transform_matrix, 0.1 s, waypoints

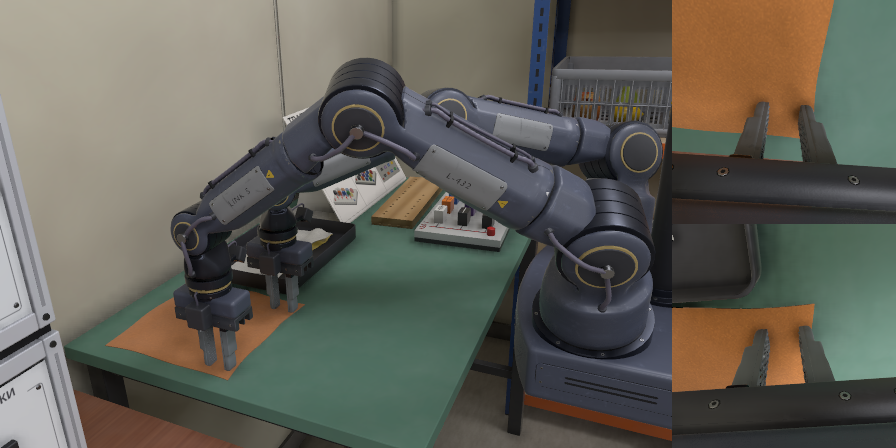R 578 149 14, 0 0 -100, -100 -2 0, 26. L 578 342 14, 0 0 -100, -100 -2 0, 26. Base. Camera 35 970 550, 43 -83 -37, -89 -45 -4
right matrix: 0.024 -1.000 0.001 0.578 -1.000 -0.024 0.001 0.149 -0.001 -0.001 -1.000 0.014; gripper: 0.026
left matrix: 0.021 -1.000 -0.003 0.578 -1.000 -0.021 0.003 0.342 -0.003 0.003 -1.000 0.014; gripper: 0.026
base: 0.000 0.000 0.000

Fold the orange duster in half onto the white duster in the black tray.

right matrix: 0.022 -1.000 0.002 0.569 -1.000 -0.022 0.003 0.149 -0.002 -0.002 -1.000 0.012
left matrix: 0.023 -1.000 0.007 0.569 -1.000 -0.023 -0.002 0.342 0.002 -0.007 -1.000 0.010
